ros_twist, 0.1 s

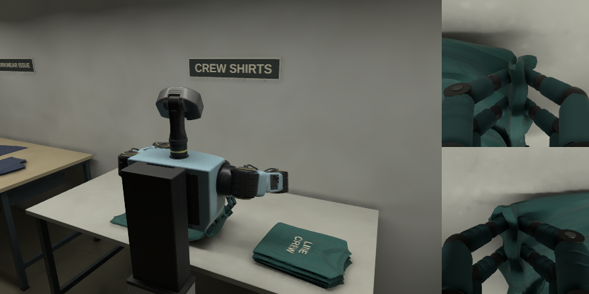R 260 1 98, 0 -4 -100, 6 100 -4, 3, tips 19 -12 129, 19 7 128, -19 9 129, -19 -9 129. L 442 -10 97, 0 -5 -100, -5 -100 5, 6, tips 19 13 129, 19 -9 128, -19 -10 128, -19 10 129. Base. Camera -857 -566 865, 87 39 -30, 40 -92 -2

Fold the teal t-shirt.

right_twist: {linear: {x: 0.003, y: 0.050, z: 0.084}, angular: {x: -0.12, y: -0.05, z: -0.03}}
right_gripper: {position: 0.000}
right_thumb: {thumb_x: 0.000, thumb_y: 0.000, thumb_z: 0.000}
right_index: {index_x: 0.000, index_y: 0.000, index_z: 0.000}
right_middle: {middle_x: 0.000, middle_y: 0.000, middle_z: 0.000}
right_ring: {ring_x: 0.000, ring_y: 0.000, ring_z: 0.000}
left_twist: {linear: {x: 0.003, y: 0.059, z: 0.076}, angular: {x: -0.14, y: 0.07, z: 0.00}}
left_gripper: {position: 0.000}
left_thumb: {thumb_x: 0.000, thumb_y: 0.000, thumb_z: 0.000}
left_index: {index_x: 0.000, index_y: 0.000, index_z: 0.000}
left_middle: {middle_x: 0.000, middle_y: 0.000, middle_z: 0.000}
left_ring: {ring_x: 0.000, ring_y: 0.000, ring_z: 0.000}
cmd_vel: {linear: {x: 0.000, y: 0.000}, angular: {z: 0.00}}
